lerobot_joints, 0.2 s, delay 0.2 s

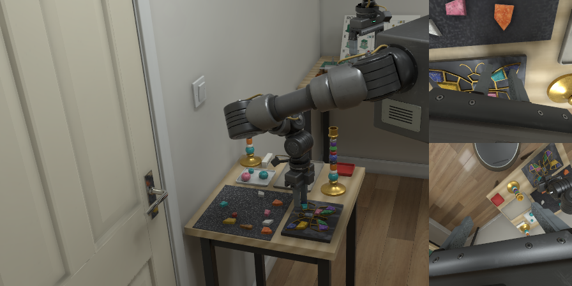R joints 133 8 -86 126 -69 39 -143, 315 -31 485, 0 0 -100, 0 100 0, 110. L joints 68 33 -108 112 -69 -28 -2, 375 220 36, 0 0 -100, 18 -98 0, 30. Torso joints 856. Camera -698 1339 989, 73 -54 -42, -62 -78 -9
{"right_j1.pos": 133.0, "right_j2.pos": 7.7, "right_j3.pos": -86.0, "right_j4.pos": 125.7, "right_j5.pos": -68.8, "right_j6.pos": 39.2, "right_j7.pos": -142.8, "right_grip.pos": 100, "left_j1.pos": 67.7, "left_j2.pos": 32.8, "left_j3.pos": -107.8, "left_j4.pos": 112.2, "left_j5.pos": -68.7, "left_j6.pos": -28.4, "left_j7.pos": -2.4, "left_grip.pos": 28, "t1.pos": 855.7}

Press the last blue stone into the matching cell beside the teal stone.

{"right_j1.pos": 133.0, "right_j2.pos": 7.8, "right_j3.pos": -86.1, "right_j4.pos": 125.6, "right_j5.pos": -68.9, "right_j6.pos": 39.2, "right_j7.pos": -142.9, "right_grip.pos": 100, "left_j1.pos": 67.1, "left_j2.pos": 32.6, "left_j3.pos": -107.9, "left_j4.pos": 111.2, "left_j5.pos": -68.1, "left_j6.pos": -28.6, "left_j7.pos": -3.4, "left_grip.pos": 28, "t1.pos": 855.6}
